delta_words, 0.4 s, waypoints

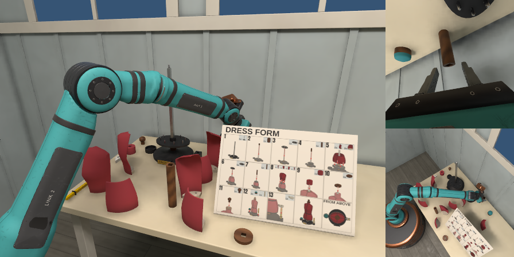R 237 472 1110, 46 68 56, -77 0 64, 56. Base. Camera 582, -1 37 93, 100 2 0

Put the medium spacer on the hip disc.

R right 6 down 33 away 7 tipaway 0
